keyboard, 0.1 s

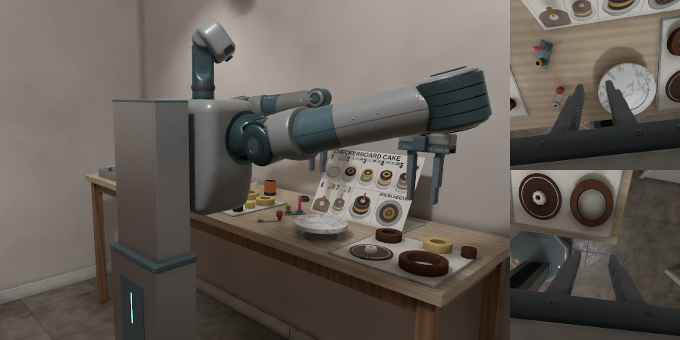R 429 245 1056, -1 100 0, 69 1 -72, 50. L 234 254 1562, 0 100 0, 69 0 -72, 39. Base. Camera 475, 0 17 99, 100 -1 0

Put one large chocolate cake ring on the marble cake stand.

R> d6 f16 w9 L> a10 f5 w15 x27
